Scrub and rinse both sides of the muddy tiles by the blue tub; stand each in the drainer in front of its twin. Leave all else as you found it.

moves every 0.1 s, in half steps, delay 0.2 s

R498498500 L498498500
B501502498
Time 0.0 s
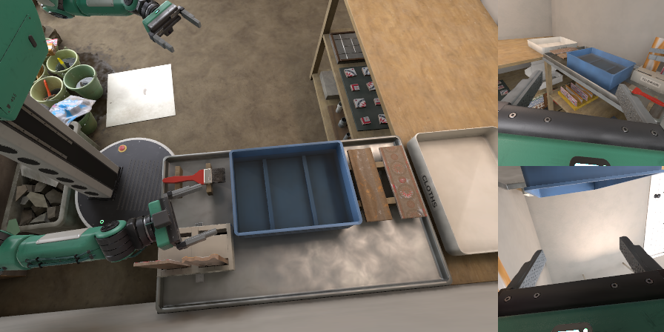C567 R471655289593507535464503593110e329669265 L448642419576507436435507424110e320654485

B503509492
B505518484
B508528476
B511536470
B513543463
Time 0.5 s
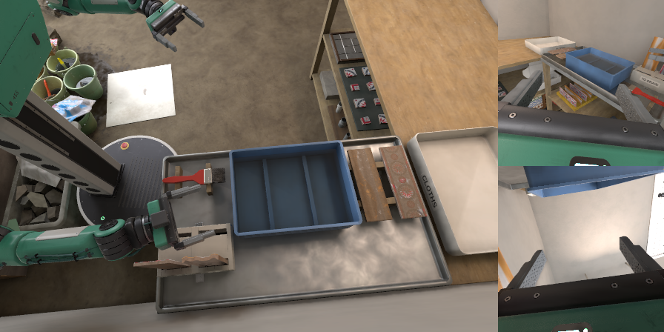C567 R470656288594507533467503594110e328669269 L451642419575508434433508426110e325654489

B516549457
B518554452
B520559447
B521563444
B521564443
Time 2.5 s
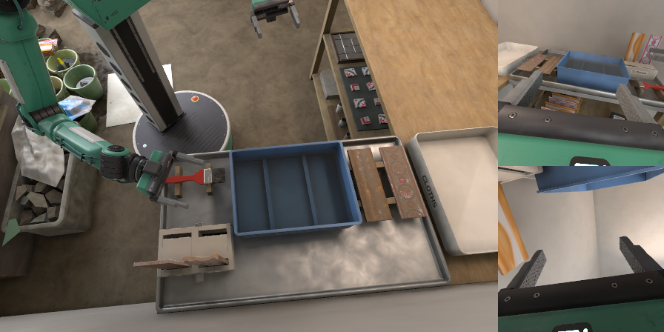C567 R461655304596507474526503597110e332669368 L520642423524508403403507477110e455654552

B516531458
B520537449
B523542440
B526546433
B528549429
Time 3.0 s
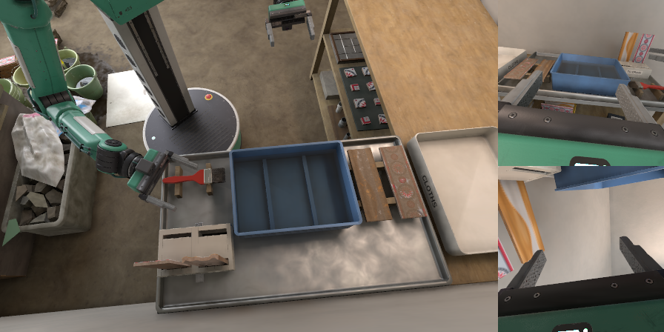C567 R455655302591507460540503592110e336669382 L531642410509507401401507492110e481654548

B530552425
B531554422
B531554422
B530552424
B529550427
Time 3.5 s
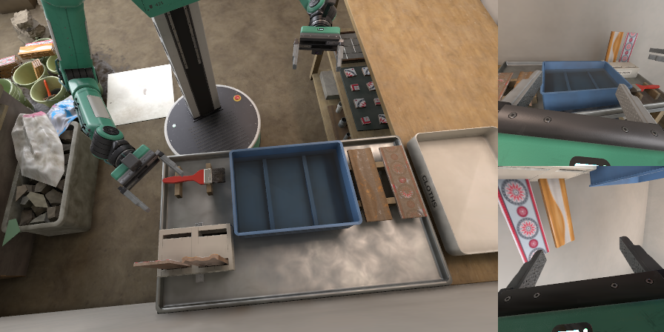C567 R442655299576507436564503577110e350669409 L545642382481507402402507520110e535654529

B528549430
B525544436
B522540442
B518534452
B514527462
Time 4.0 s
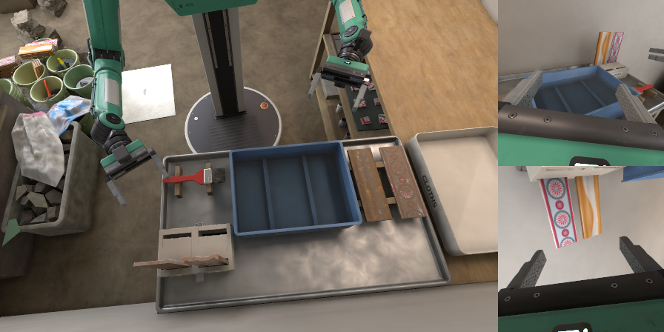C567 R429655300557508418582503557110e370669431 L551643353455507411411507545110e581654496

B510519472
B506512483
hold
hold
hold
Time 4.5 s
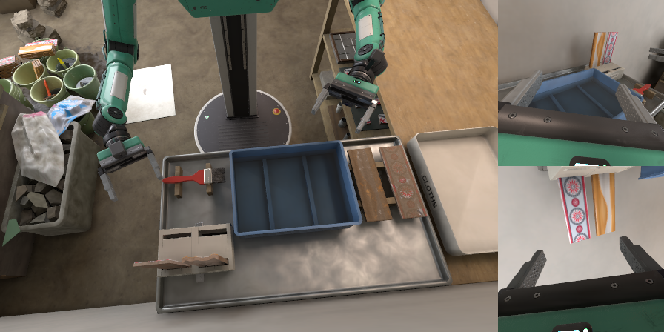C567 R424655302547507412588503547110e382669440 L551642341446508416417507555110e599654477

hold
hold
hold
hold
hold
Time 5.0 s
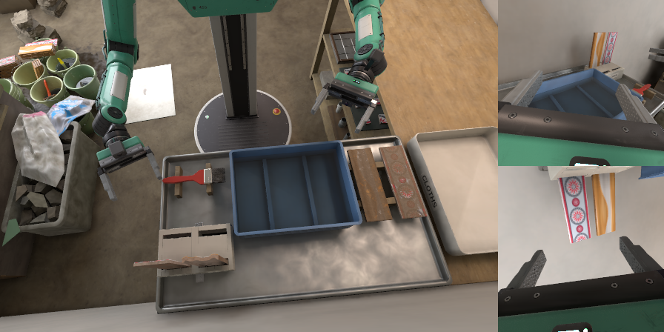C567 R424655302547507412588503548110e382669440 L551642341446508416416507555110e600654477

R502498504502496502460 L504500498504498500484
R508500508504490506500 L512504492508494498500
R516498511506482512500 L521510483516488497500
R523498515509476516500 L531514479522484497500
R527500517509472518500 L539516474526482495500
R527502519511470518500 L543518472528480495500e452544456
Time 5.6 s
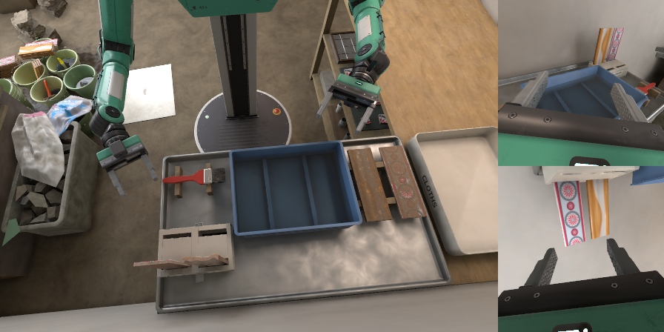C567 R426655303553512416584506554070e378667438 L553644339450514415414505551094e598655475

R527500521513470518500 L543518472528478495500e440550446
R527500521511470518500 L541520472528478495500e442546438
R527500521511470520500 L543520472528480495500e449540430
R525502521511470520500 L543520474528480495500e455534426
R525502521511470520500 L543520476530480495500e459528422
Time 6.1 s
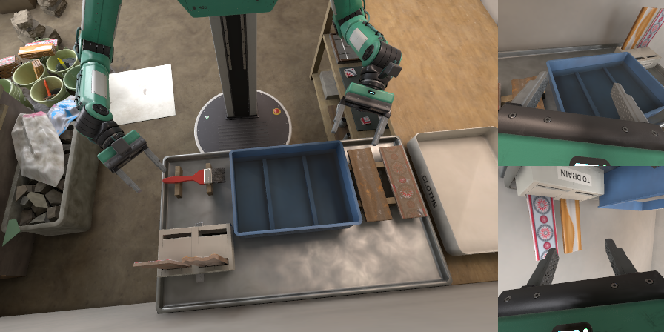C567 R434656308570530436564511576070e364659428 L564649331467538413406498534094e586666463

R525504523511470518500 L541522476530480495500e463522419
R525506523513470518500 L541526476528478495500e465516421
R523510523513470520500 L543528476528478495500e463512421
R523512521511470520500 L543532478528480495500e455510420
R523516521511470520500 L541538478528480495500e447508420
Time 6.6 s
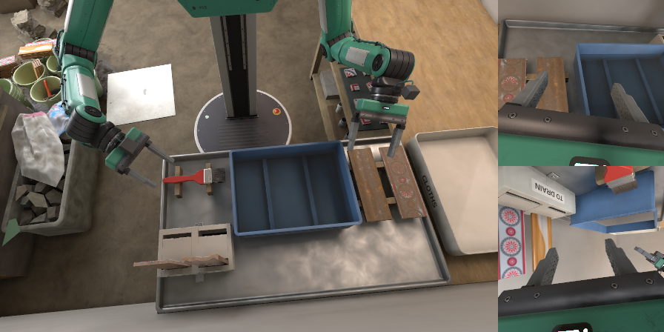C567 R441657313578549461539511592070e357652415 L576656323486561422401496515094e574673442

R523524523511470518500 L539540480528480495500e441504422
R521530523511470518500 L535538483524482497500e443498428
R521534523511470518500 L526530487518486497500e458496448
R519534519511474518500 L516518493512492498500e477496467
R515526515509480514500 L510508500506496498500
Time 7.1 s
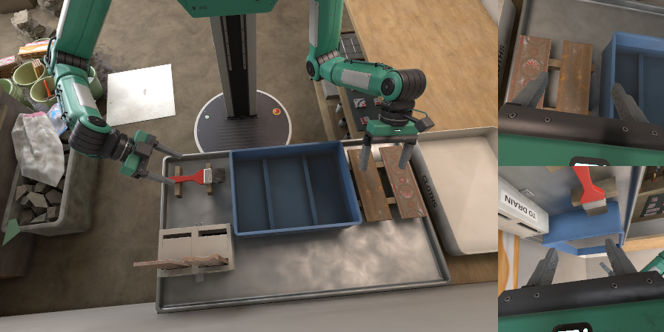C567 R447664318575566490509505599070e357648401 L587666317501579439400498496094e560675422

R508514512504488508500
R504506508
R500500504500498502500
hold
hold
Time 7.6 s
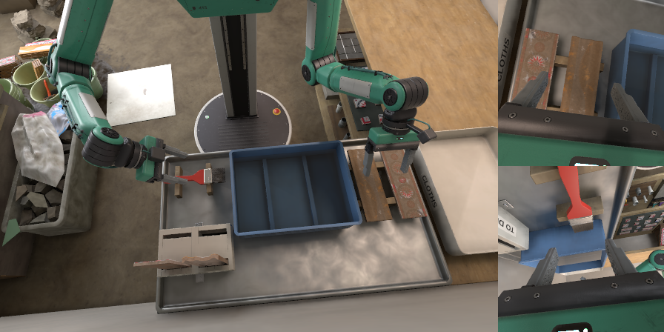C567 R450670322568573505493499600070e360647394 L589669316505583444400500492094e557674418

hold
hold
R502498502
R502498504 L500496504
hold
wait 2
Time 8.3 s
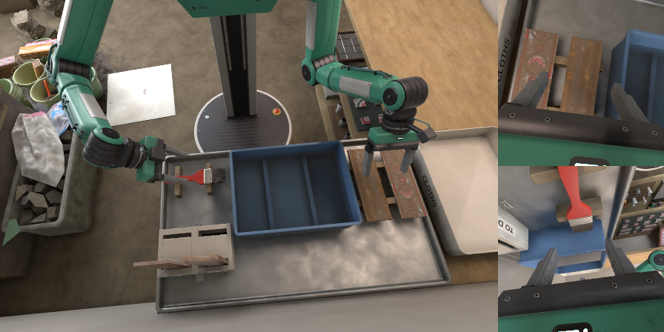C567 R450670322568573506493499600070e361647393 L589669316505583444400500492094e557674418

R500510502 L500512500e476502495
R500526502 L498528500e450502492
R498552504 L492552498e422502491
R498572504500500498500 L490572498e406498494
R498576504 L490578500e432500507
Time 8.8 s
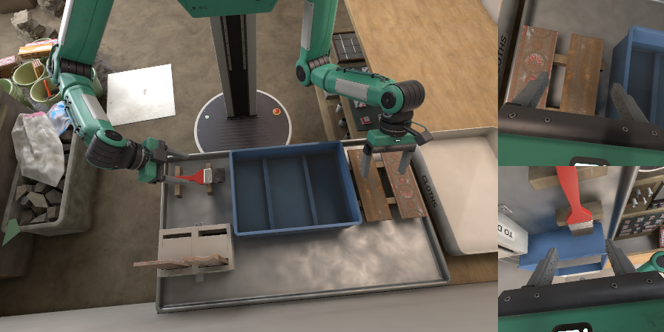C567 R450674322568573506493499600070e361648394 L588673315504583444400500492094e552675417

R500570502 L494574500e469502519
R502554502 L502558502e491502518
R502538502 L502538504e496502512
R500522502 L500522502
R500512502 L500512502
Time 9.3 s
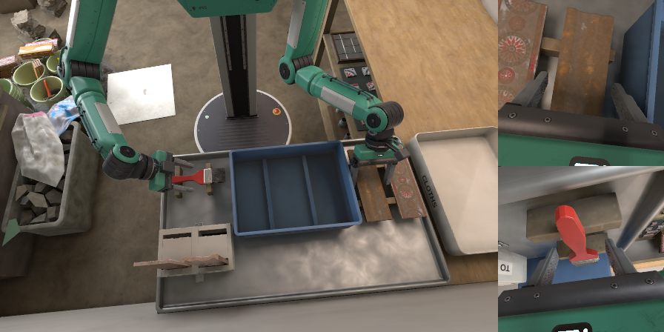C567 R450692322569572506493499600070e364653399 L587692315505583444400500492094e537675420

hold
hold
R500498502500500500460 L500498502500500500460
R500498502500498500460 L500500502500500500460
R500498502500500500460 L500500502500500500460
